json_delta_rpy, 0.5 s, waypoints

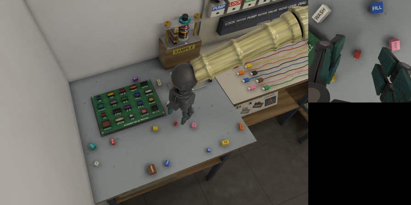R 785 -341 890, -1 0 -100, -96 27 0, 56. Base. Camera 646 99 1679, 27 -47 -84, -88 -48 -2

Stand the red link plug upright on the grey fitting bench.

{"arm": {"position": {"x": -1.1, "y": -0.7, "z": -23.7}, "grip": 0.25}, "base": {"forward": -0.3, "left": 0.0, "turn_left": 0.0}}
